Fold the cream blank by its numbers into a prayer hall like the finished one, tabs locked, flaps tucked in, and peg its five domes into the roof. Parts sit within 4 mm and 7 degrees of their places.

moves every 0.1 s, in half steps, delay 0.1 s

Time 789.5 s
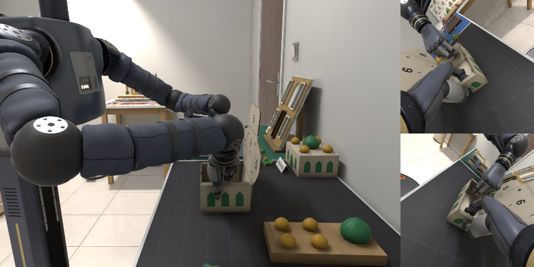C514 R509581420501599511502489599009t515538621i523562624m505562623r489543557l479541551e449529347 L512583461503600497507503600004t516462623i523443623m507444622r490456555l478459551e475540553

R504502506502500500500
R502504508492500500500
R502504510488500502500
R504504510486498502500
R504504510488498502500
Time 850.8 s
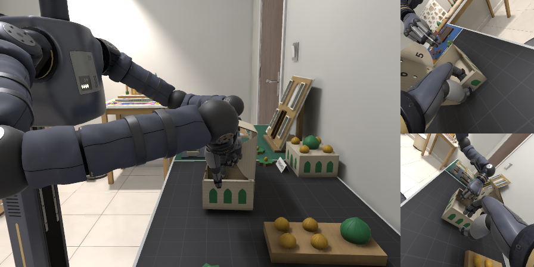C514 R509564408509597524510476596031t515524624i523570626m506570625r490540566l479539560e436529340 L517584459502600495528504596003t518460623i523441624m507443622r490456556l477459550e479540546

R500510564472486496500
R504508544482492498500e538494520
hold
hold
L500530504
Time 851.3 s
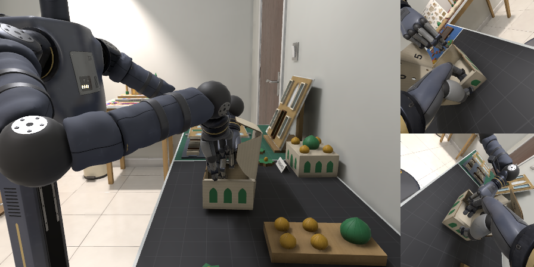C514 R508565420512599504500496600031t515524624i523570626m506570625r490540566l479539560e445528344 L517584459502600495528504596003t518460623i523441624m508443622r490456556l477459550e479540546

hold
hold
R506536498498506500500t500503500i500498500m500499500
R508564498498512500500t501512497i500493498m500495498r500500498l500500498
R506564498498510500500t500505500i500494500m500495500r500501500l501500500
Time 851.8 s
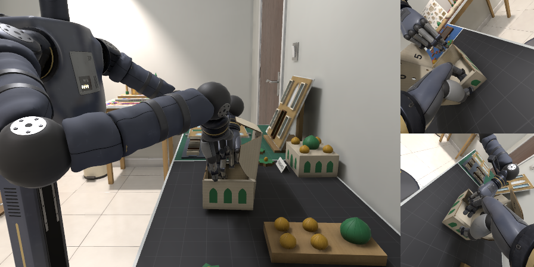C514 R508568419512599504502496600030t515524624i523570626m506570625r490540566l479539560e445529344 L517584459502600495528504596003t518460623i523441624m508443622r490456556l477459550e479540546

R506548498i500496500r500500501l500500501
R504540500t499499501i500497500m500497501r500500501l500500501
R504536500t500502500i500495500m500496500
R504522500t500503500m500495500
R502512500t500503500i500496500m500495500
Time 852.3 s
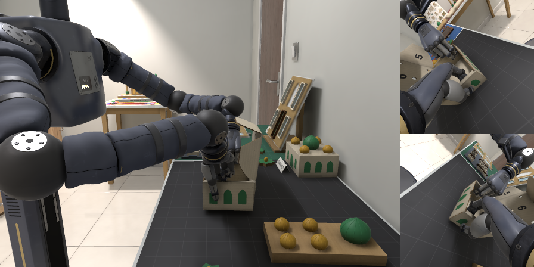C514 R508580419512599503507496600017t515530624i523562625m506563625r490540566l479539560e443534346 L517584459503600495528504596003t518460623i523441624m507444622r490456556l477459550e479540546

R504514502t500503500i500495500m500496500
R504520502t500503500i500495500m500495500
R504526500t500503500i500495500m500495500
R502528500t500499500i500501500m500495500
Ri500501500m500495500
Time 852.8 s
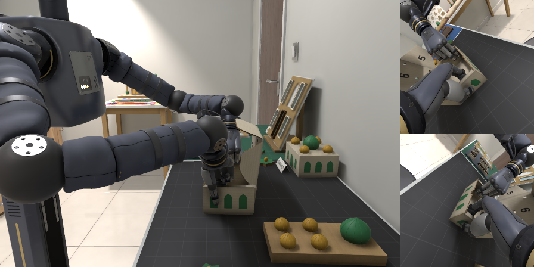C514 R509583419513599503506496600007t515533624i524555626m506556625r490540563l478539560e442535346 L517584459503600496528503596003t518460623i523441624m508443623r490456556l477459550e479540546

Rt500510497i499495498m500497498r500500503
Rt502523492i498488496m499492495r500500501l501500498
Rt504534485i496483493m499487491r500501499
Rt504535484i496484493m499486492r500501498l501501497
R500524498r500501498 L502530510t501474488i499511496m498509496
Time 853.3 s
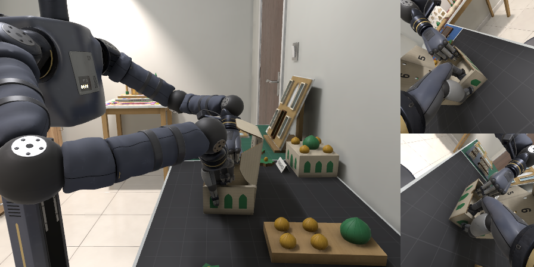C514 R509583419514599503506496600004t515533624i523552625m507552624r490542560l479539558e442535346 L517584459503600496528503596003t518460623i523441624m508443623r490456556l477459550e479540546

R500528498r500501498l501500498 L502524510t500491497i500504499m499503499
R504532498r500500498l500500498 L502514510t500501500i500499500m500499500r500500501
R504532498i502485493l500500498 L502504510t500502500i500498500m501498500r500500501
L500492510t500503500i500497500m501497500r500500499
Rr500499499l500501498 L488474506492488496500t500504500i500497500m501497500r500500499
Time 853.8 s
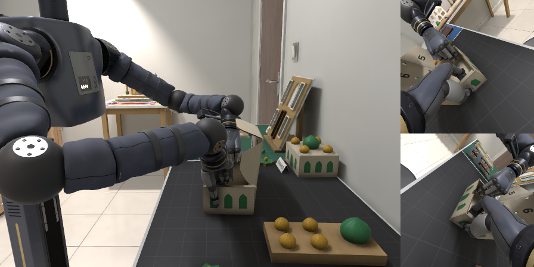C514 R508584420513599503506497600003t513533624i517552624m503551623r490544557l479540555e442535346 L517583459502600496528503596008t518462623i523438625m507441624r490456557l478459550e479540546

L476458502484478490500t499511501i500493500m500492500r500502503l501501503
L468452502482474488500t498510501i500492500m499491501r500503506
Rl500501498 L470454502482474490500t498508501i500496500m498494501r500502504l501502506e466496556
L484464512484478500500i500501500m499499501r500503504l500501503
L498476526484484512500t499502500r500502504
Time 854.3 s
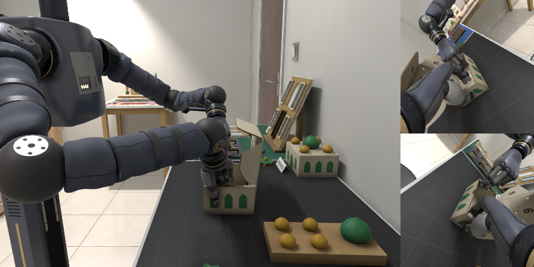C514 R508584420513599502506497600003t513533624i517551624m503551623r490544556l478541552e442535346 L510573460512598486511513599029t516473624i523429625m507430625r490458561l478460554e472540558

L506482536484488518500t499501500r500501504l501500502
L506484538484490520500r500500502l501500502
L506484536484490520500r500499502
L510486538484488520500t500505500i501495500m500495500l500500502
L518492548482486522500r500500501
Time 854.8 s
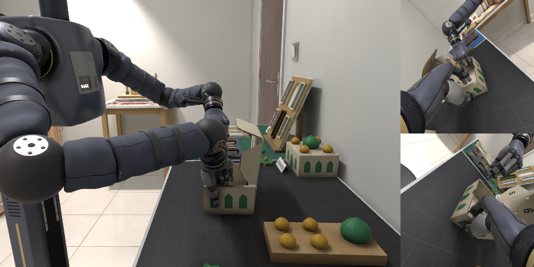C514 R508584420513599502506497600003t513533624i517551624m503551623r490544556l478542551e442535346 L508566468501596472496528596029t515475624i523431625m507431625r490460565l479461558e465538567

L526500560478484522500
L532506560476482522500t500502500
L536506552474480524500
L542506536474480524500
L544506522476482522500
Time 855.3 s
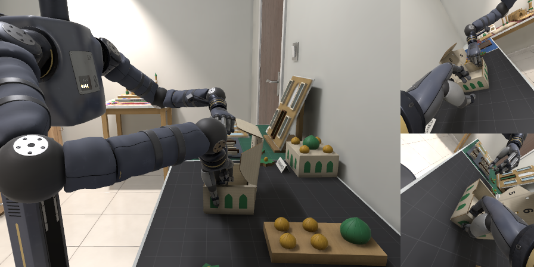C514 R508584420513599502506497600003t513533624i517551624m503551623r490544556l478542551e442535346 L513564481489587452475544586039t515480624i524426625m507426625r490460566l478461559e455539575

L550506510474480518500
L556506502472478514500
L562508496472478512500
L570510490474480512500e514530460
L582520478482486508500e538522444
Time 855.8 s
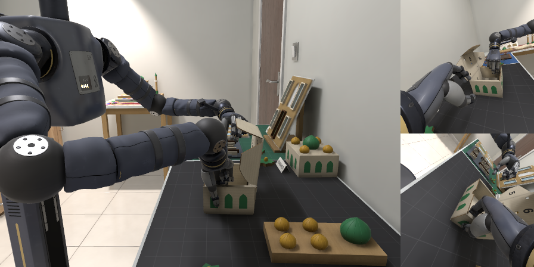C514 R508584420513599502506497600003t513533624i517551624m503551623r490544556l478542551e442535346 L526564484488570430453558566039t515480624i524426625m507426625r490460566l478461559e454547569

L588530462492492504500
L558528442
L518520434
L476508460
L452496492
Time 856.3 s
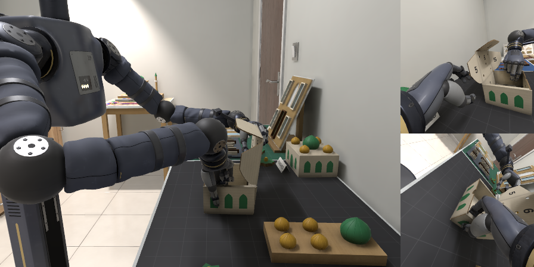C514 R508584420513599502506497600003t513533624i517551624m503551623r490544556l478542551e442535346 L541569473490563423446562558039t515480624i524426625m507426625r490460566l478461559e463551554

L442490502
L444486488e466496540
L452486468
L462486452i500501501
L476490440i500502501
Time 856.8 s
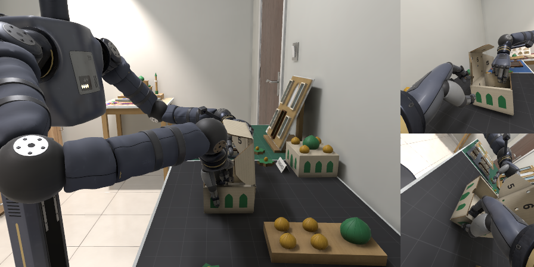C514 R509584420513599503506497600003t513533624i517551624m503551623r490543556l478542551e442535346 L527565469491564423446562557039t515480624i524425625m507426625r490460566l478461559e455552563

L492492440
L500498460
L504502482i501499500
Li501498500
Li501497500
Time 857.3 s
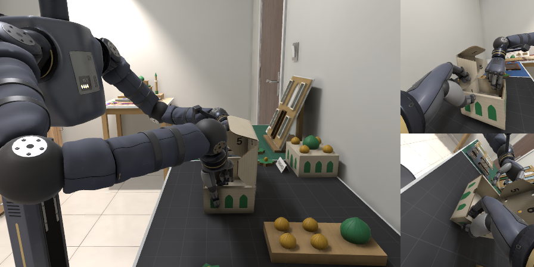C514 R509584419514599503506496600003t513532624i517550623m503551623r490543556l478542551e442535346 L523563458491564423446562558038t515480624i523429626m507426625r490460566l478461559e457553560

R502530498
Li500497500
Li500497500
L506504504i500497500
L506506526
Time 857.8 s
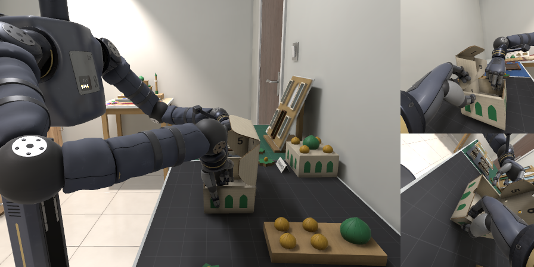C514 R509584419514599503506496600003t513532624i517550623m503551623r490543556l478542551e442535346 L523563458491563423446562558039t515480624i524427625m507426625r490460566l478461559e457553560

L512508552
L526506562i500498501
L536502556500498502500t500505500i500493500m500495500e500488516
L526494538498486504500t500512500i500488500m500488500e490486526
L506490520498474508500i500491500
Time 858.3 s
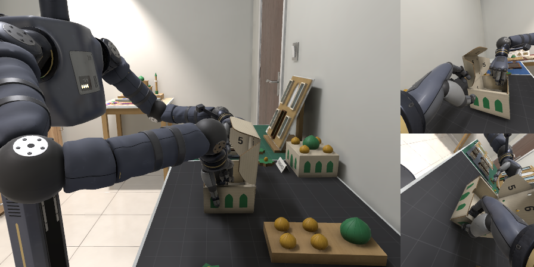C514 R509584420514599503506496600003t512533624i517551624m503551623r490543556l478542551e442535346 L527563470491563423446562557042t515481624i524423626m507425625r490460566l478461559e454551564

L488488510496466510500
L484490506496464508500
L486494502496468508500
L488496496496470506500
L488494488494476504500
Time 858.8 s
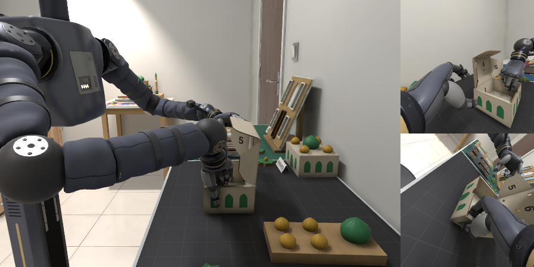C514 R509584420514599503506496600003t512533624i517551624m503551623r490543556l478542551e442535346 L525560474509561421428559537063t515492624i524414626m507414625r490460566l478461559e447545575

L492496492494482502500
L498502504496482504500e538426518
L498508504498482504500
L498506500498480504500
L492506496498474504500
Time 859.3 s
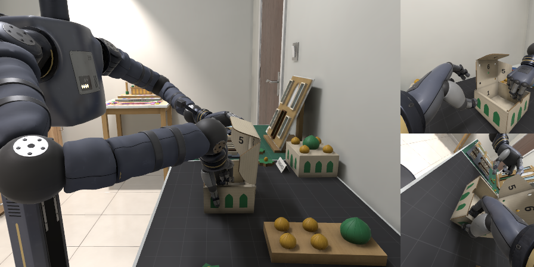C514 R509584420513599503506496600003t512533624i517551624m503551623r490543556l478542551e442535346 L522559473522558421422558522063t515492624i524414626m507414625r490460566l478461559e456525583

L490506494498466506500
L488508492496464506500
L490506490496464506500
L490506492496464504500
L490506492496466504500
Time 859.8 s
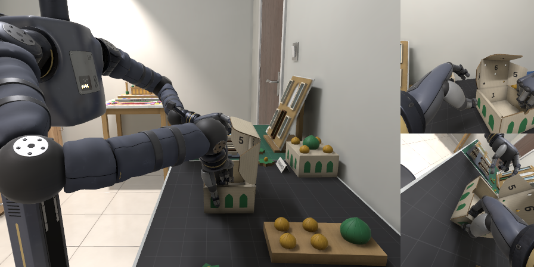C514 R509584420514599503506496600003t512533624i517551624m503551623r490543556l478542551e442535346 L519559473540557428417556497063t515492624i524414626m507414625r490460566l478461559e459528580

L490506490496466504500
L492506490496464506500
L492506490496464506500
L492506490496464504500
L492506490496464504500
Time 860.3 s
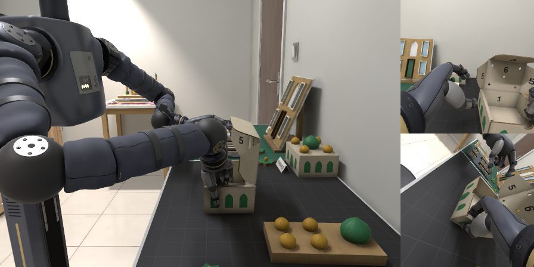C514 R509584420514599503506496600003t512533624i517551624m503551623r490543556l478542551e442535346 L516560471561556444421551466063t515492624i524414626m507414625r490460566l478461559e461540569

L494506492496468504500
L498504494
L504504498500494502500
L506504500
hold
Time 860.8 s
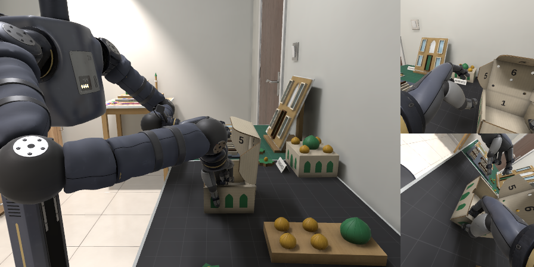C514 R509584420514599503506496600003t512533624i517551624m503551623r490543556l478542551e442535346 L514561470570556456429548449063t515492624i524414626m507414625r490460566l478461559e462550558

Lt500501500i500499499
Lt500509501i500489498m499494500r500500503l500500501
Lt497525497i499474493m499482497r499494523l501501511
Lt500536488i498464486m498471492r496464545l498487536
Lt500532483i497468484m498465485r495427540l493448542
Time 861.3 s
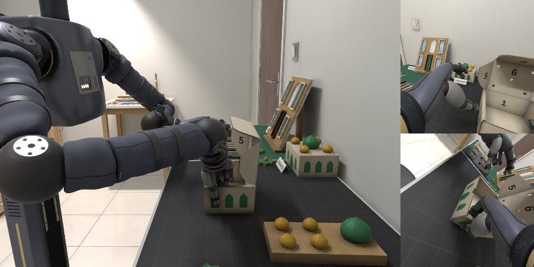C514 R509584420514599503506496600003t512533624i517551624m503551623r490543556l478542551e442535346 L514561470570556456429548449096t513509624i523396621m506402624r490458582l479462567e462550558

Lt500519486m498476488r497424515l489420516
Lt498508491m499486491r501446492l491431489
Lt498503497i500498498m500494496r502476490l498466482
Lt502502498r502489494l502490491
R502526494t504522492i503490496m502492496 L506506494l501495494
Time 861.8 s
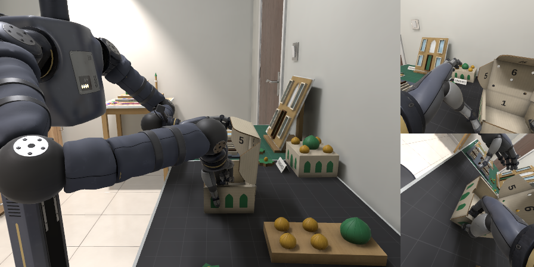C514 R509584420514599503506496600003t512533624i517551624m503551623r490543556l478542551e442535346 L514561470570556456429548449096t513536607i521370607m504370609r487372606l469379588e462550558

R502520496t501504499i501499499m501499499 L506516482500498500500e508508480
R502510496t500499500i499501500m500501500 L506524470500496500500
R500500494t500498500i498502500m499502500 L506526466500496500500
R500482494502498500500t500497499i498503500m499503500 L504524466500496502500
R498462498508496498500t500495500i499507501m499507501r500499502l500499501 L502524468500496502500
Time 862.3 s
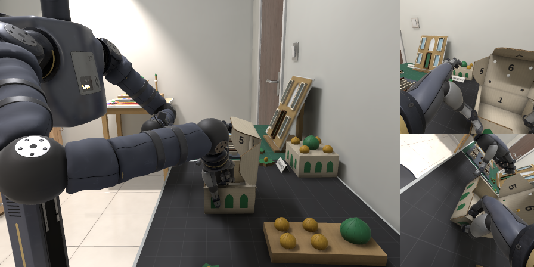C514 R509584419512599502506497600008t513530624i517553624m503554623r490543556l478542551e442535346 L515565464571556458430548447096t515537606i521370607m504370608r488369604l469375583e463553552

R494448500514494496500t501488500i501517501m500517502 L502524470500494500500
R492446498514494496500t502482500i502524501m501522502r500498506l501498505 L502524470
R494452490514496498500t502478500i503528500m502524501r500499504l501499504 L502520474500496500500
R496466480516502506500t501476500i505528500m503528500 L502512486
R498478468518508514500i504519501m503524500r500500502l500500502
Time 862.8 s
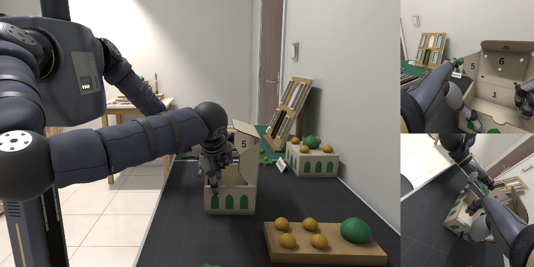C514 R508571418514598514502485599059t514508624i519584625m503581625r490541561l478540555e440532343 L516571457572557461432548444096t515537606i521370607m504370608r488369604l469375583e463558542

R498480464518512518500t500489500e482488484
R498480462518512518500i502505500r500500502l500500502
R496480462518512516500r500500502
R502480454514510516500t501500500r500500502l501500502
R520478432508508516500
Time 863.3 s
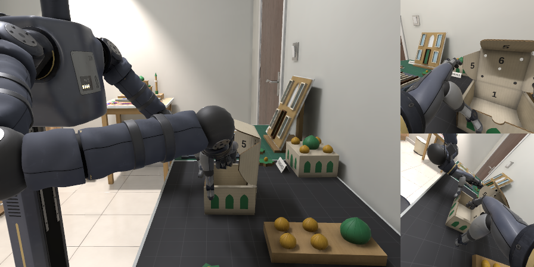C514 R506565409502595530515470594093t514493624i524601626m506601625r490541564l478540558e435530339 L516571457572557461432548444096t515537606i521370607m504370608r488369604l469375583e463558542

R536476418502506518500r500499501
R546476422500506518500r500499501
R552476440500506516500
R558478462498506516500
R570480482498506518500
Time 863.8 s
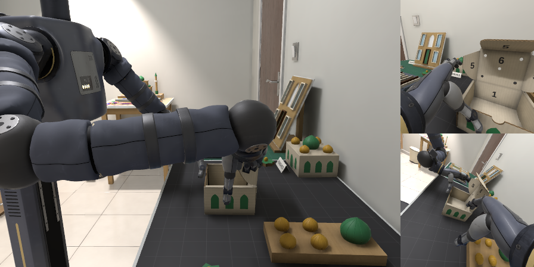C514 R517559391489594533526471592093t515493624i524601626m506601625r490540566l479539559e441526340 L516571457572557461432548444096t515537606i521370607m504370608r488369604l469375583e463558542

R586480494498506518500
R592482502498506518500
R582484508496506518500
R560488516496508516500
R530492526496508514500
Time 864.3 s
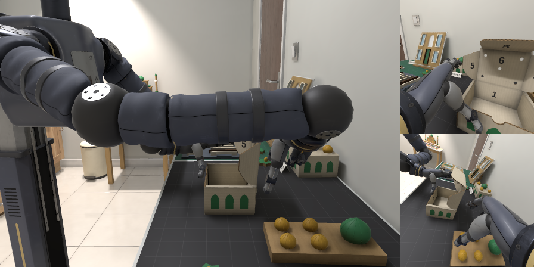C514 R536555390476591533534476591093t515493624i524601626m506601625r490540566l479539559e465518358 L516571457572557461432548444096t515537606i521370607m504370608r488369604l469375583e463558542

R506496540494506510500e506496508
R496498562494506506500e488510488
R494498582496508506500
R494498594496508508500 L500500500
R494498594496506506500
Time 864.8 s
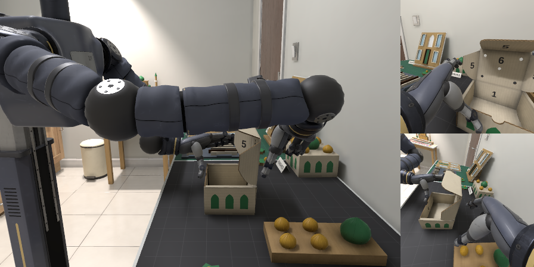C514 R538553406469590531543484589093t515493624i524601626m506601625r490540566l479539559e468517362 L516571457572557461432548444096t515537606i521370607m504370608r488369604l469375583e463558542

R490500588498504504500
R488500570
R492500538
R498500512500500500500
hold
